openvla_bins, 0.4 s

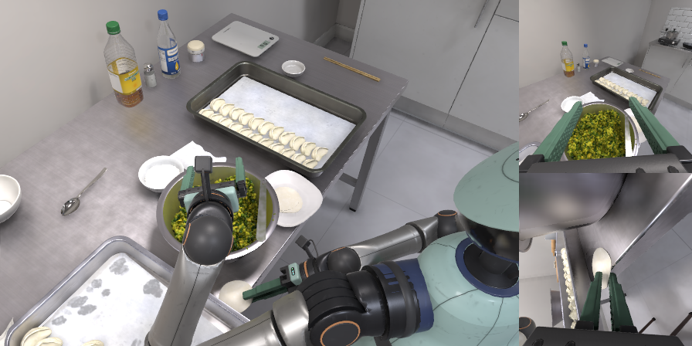R -20 281 993, -87 39 30, 48 54 69, 11. L -82 -9 807, -5 -45 89, 98 -18 -3, 80. Camera 1687, 3 -66 -75

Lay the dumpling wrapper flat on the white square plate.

128 128 128 127 127 129 11 128 128 128 128 128 128 255
